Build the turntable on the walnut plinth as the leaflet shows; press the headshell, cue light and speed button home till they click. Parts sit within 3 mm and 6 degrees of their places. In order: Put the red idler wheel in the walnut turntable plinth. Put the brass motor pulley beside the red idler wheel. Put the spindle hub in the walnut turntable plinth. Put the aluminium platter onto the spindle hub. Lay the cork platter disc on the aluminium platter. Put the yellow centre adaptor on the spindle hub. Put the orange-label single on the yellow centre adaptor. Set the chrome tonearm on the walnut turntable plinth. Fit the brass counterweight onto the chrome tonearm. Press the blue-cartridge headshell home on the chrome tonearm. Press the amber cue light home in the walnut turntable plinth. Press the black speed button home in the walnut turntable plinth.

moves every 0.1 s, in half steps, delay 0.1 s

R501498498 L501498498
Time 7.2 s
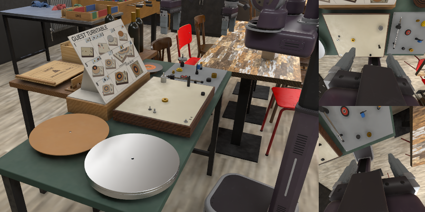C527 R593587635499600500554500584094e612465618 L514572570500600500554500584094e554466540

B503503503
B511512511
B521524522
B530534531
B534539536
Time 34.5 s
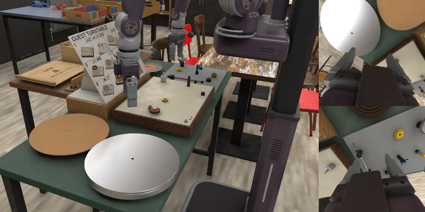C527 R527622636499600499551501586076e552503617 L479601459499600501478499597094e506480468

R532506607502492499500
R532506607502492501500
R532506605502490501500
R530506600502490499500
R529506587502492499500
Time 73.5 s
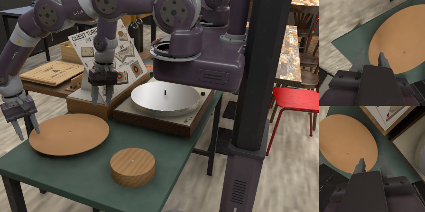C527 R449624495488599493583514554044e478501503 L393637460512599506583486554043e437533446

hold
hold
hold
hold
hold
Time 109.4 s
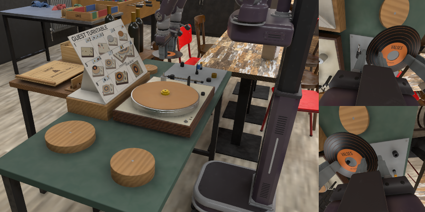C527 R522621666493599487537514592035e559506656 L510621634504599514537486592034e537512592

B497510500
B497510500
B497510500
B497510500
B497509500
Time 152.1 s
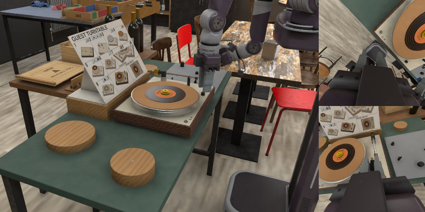C527 R556607564419548533538500593017e612513554 L544601481498600501478499597032e574482492

hold
hold
hold
hold
hold
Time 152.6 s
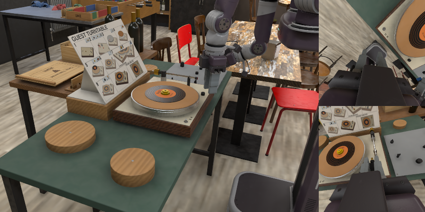C527 R558608563419549533537500593017e616513552 L546602480499600501478499597032e578482490

hold
hold
hold
hold
hold
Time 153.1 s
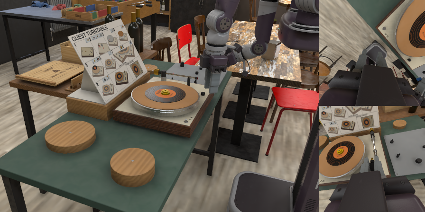C527 R559608563419549533537500593017e616513552 L547602480498600501478499597032e578482490

R502518508
R500538513498500501500
R496554516
R495560518498500501500
R491552517498500501500
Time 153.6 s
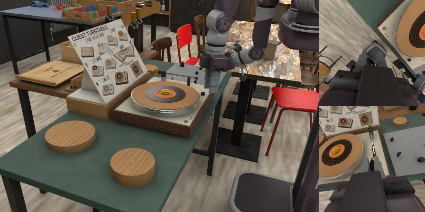C527 R558615565419549533538501593017e614520553 L547602480498600501478499597032e578482490

R489534512
R493516506
hold
hold
hold
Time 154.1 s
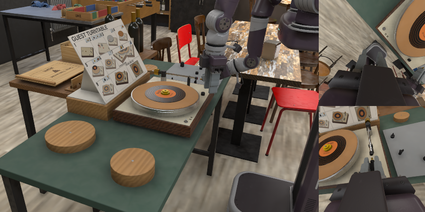C527 R555624568419549532538502593017e612528555 L547602480498600501478499597032e578482490

hold
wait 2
R495498504
R488498508
R488498508
R491498505
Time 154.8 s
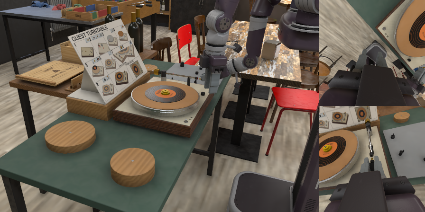C527 R553624568419549532538502592017e611528556 L547602480498600501478499597032e578482490

R491498505
R491498505
hold
R497498503
hold
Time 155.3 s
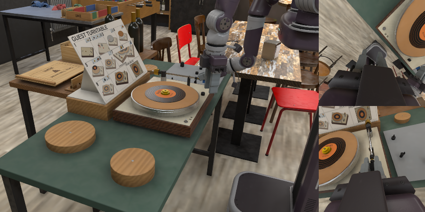C527 R551624569419549532538502593017e609528558 L547602480498600501478499597032e578482490

hold
hold
hold
hold
R495498504
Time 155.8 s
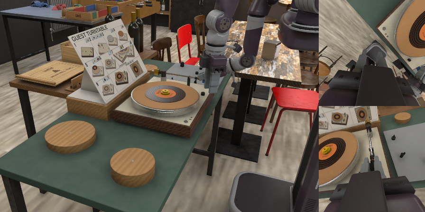C527 R551624569419549532538502593017e609528558 L547602480498600501478499597032e578482490

R490498507
R486498508
R482498510
R483500507
hold
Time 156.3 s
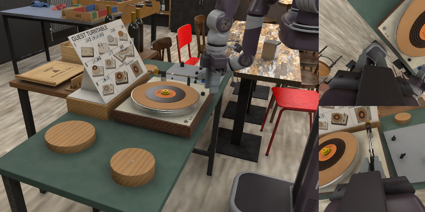C527 R550624570419550532538501593017e608528559 L547601480498600501478499597032e578482490

hold
hold
R498498501
R506498498
hold
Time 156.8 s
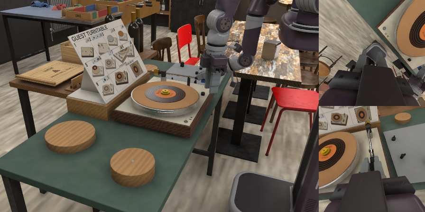C527 R549623570419549532538502592017e609529559 L547602480498600501478499597032e578482490

R506500500
hold
hold
hold
hold
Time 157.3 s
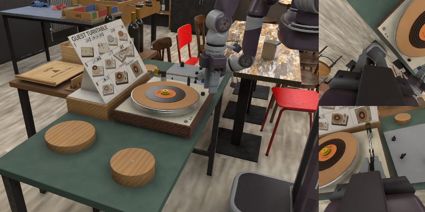C527 R550624570419548532538502593017e609529558 L547602480498600501478499597032e578482490

hold
R504498501500500500517
hold
R504498501
hold
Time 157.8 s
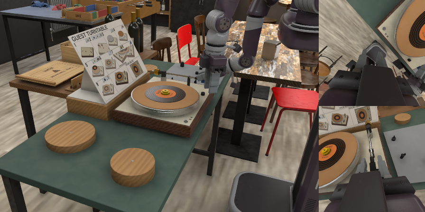C527 R550624570419548532538502593034e609529558 L547602480498600501478499597032e578482490

hold
hold
R503476503498500499500
R504456507496498495500
R504462522489498485500
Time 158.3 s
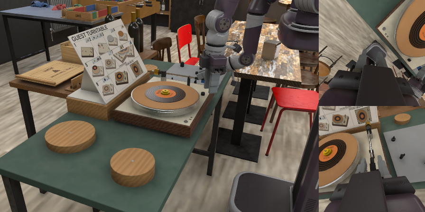C527 R550621570419550532538502593034e609527559 L547602480499600501478499597032e578482490

R507480536484496476500
R510492541479494473500
R511500536477492473500
R510504534477490473500
R510502533475488474500
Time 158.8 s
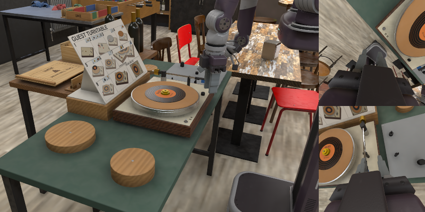C527 R552617579431570517533510594034e605511572 L547602480499600501478499597032e578482490

R513502536475488474500
R515502542479492473500
R516502552486498469500
R515502564492500465500
R518500572500502465500
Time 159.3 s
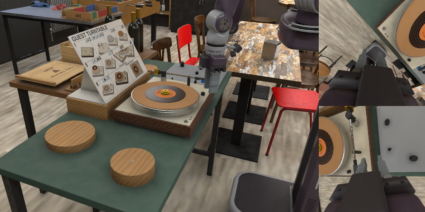C527 R555619590452587499531518593034e603503591 L547602480498600501478499597032e578482490

R517500578506504465500
R517500578504504465500
R518500580502502464500
R519498582497502463500
R519500582496500466500
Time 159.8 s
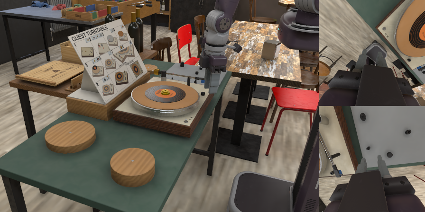C527 R559619611483598501537505593034e601501605 L547602480498600501478499597032e578482490

R515508585499496475500
R515516592500490485500
R514522596500488494500
R514528600500486500500
R512530603501484502500
